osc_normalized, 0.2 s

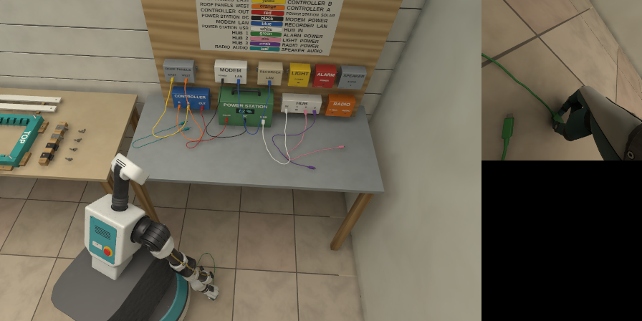R 209 -347 16, -18 12 -98, 43 -88 -19, 5, tips 16 32 125, 16 58 124, 7 44 67, -10 41 59, -21 41 53. Base. Camera -225 -746 2168, 54 26 -80, 45 -89 1

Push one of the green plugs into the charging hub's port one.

[0.034, 0.023, -0.004, 0.010, -0.015, 0.120, 1.00, 0.000, 0.000, 0.000, 0.000, 0.000, 0.000, 0.000, 0.000, 0.000, 0.000, 0.000, 0.000, 0.000, 0.000, 0.000, 0.000, 0.000, 0.000]
